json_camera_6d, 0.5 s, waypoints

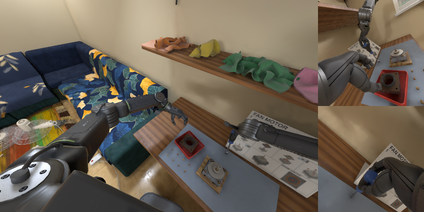R 423 161 594, 1 70 72, 72 -50 48, 26, tips 14 17 104, 21 55 106, 5 55 105, -8 34 51, -18 34 46. L 127 108 652, 28 87 41, -92 11 38, 49, tips 13 -8 104, 20 -70 106, 5 -70 105, -8 -34 55, -18 -33 50. Base. Camera 753, 0 -70 -71
{"right": {"position": [0.423, 0.161, 0.594], "rotation": [-0.693, -0.515, 0.504, 0.721, -0.500, 0.479], "gripper": 0.026, "thumb": [0.014, 0.017, 0.104], "index": [0.021, 0.055, 0.106], "middle": [0.005, 0.055, 0.105], "ring": [-0.008, 0.034, 0.051], "little": [-0.018, 0.034, 0.046]}, "left": {"position": [0.127, 0.108, 0.652], "rotation": [-0.281, 0.484, -0.829, -0.919, 0.114, 0.378], "gripper": 0.049, "thumb": [0.013, -0.008, 0.104], "index": [0.020, -0.070, 0.106], "middle": [0.005, -0.070, 0.105], "ring": [-0.008, -0.034, 0.055], "little": [-0.018, -0.033, 0.050]}, "base": [0.000, 0.000, 0.000]}

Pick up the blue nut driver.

{"right": {"position": [0.454, 0.183, 0.569], "rotation": [-0.692, -0.512, 0.509, 0.721, -0.496, 0.483], "gripper": 0.011, "thumb": [0.013, 0.023, 0.103], "index": [0.020, 0.052, 0.105], "middle": [0.005, 0.054, 0.104], "ring": [-0.008, 0.035, 0.051], "little": [-0.018, 0.034, 0.046]}, "left": {"position": [0.128, 0.107, 0.652], "rotation": [-0.281, 0.484, -0.829, -0.919, 0.114, 0.378], "gripper": 0.050, "thumb": [0.013, -0.009, 0.105], "index": [0.020, -0.070, 0.106], "middle": [0.005, -0.070, 0.105], "ring": [-0.008, -0.034, 0.055], "little": [-0.018, -0.033, 0.050]}, "base": [0.000, 0.000, 0.000]}
